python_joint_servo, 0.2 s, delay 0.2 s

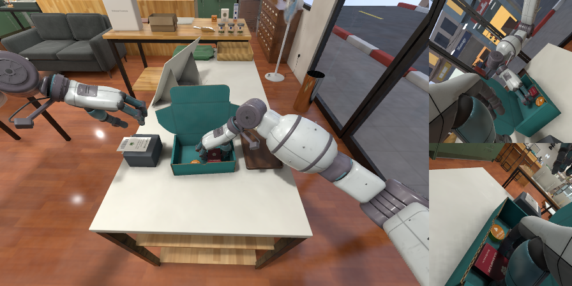R joints 75 35 -54 106 74 -70 -41, 659 0 825, 16 1 -99, -6 100 1, 50, tips 21 23 153, 29 93 155, 6 93 154. L joints 84 76 -53 117 116 -49 -61, 638 263 1026, 34 -22 -91, -8 96 -26, 40, tips 22 -28 153, 30 -88 155, 6 -88 154. Torso joints 421. Base. Head 0 47. Camera 221 0 1373, 68 0 -73, 0 -100 0
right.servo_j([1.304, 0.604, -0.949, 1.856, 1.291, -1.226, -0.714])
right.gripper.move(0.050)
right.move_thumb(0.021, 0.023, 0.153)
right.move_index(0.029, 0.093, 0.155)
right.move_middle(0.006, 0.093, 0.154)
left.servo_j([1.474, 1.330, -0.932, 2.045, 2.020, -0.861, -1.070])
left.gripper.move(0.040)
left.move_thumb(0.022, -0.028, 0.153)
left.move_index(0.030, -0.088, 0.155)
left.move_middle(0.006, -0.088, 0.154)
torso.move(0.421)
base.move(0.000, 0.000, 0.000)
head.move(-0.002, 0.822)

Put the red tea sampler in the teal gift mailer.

right.servo_j([1.304, 0.604, -0.949, 1.857, 1.291, -1.225, -0.714])
right.gripper.move(0.054)
right.move_thumb(0.021, 0.021, 0.153)
right.move_index(0.029, 0.097, 0.155)
right.move_middle(0.006, 0.097, 0.154)
left.gripper.move(0.039)
head.move(-0.004, 0.821)
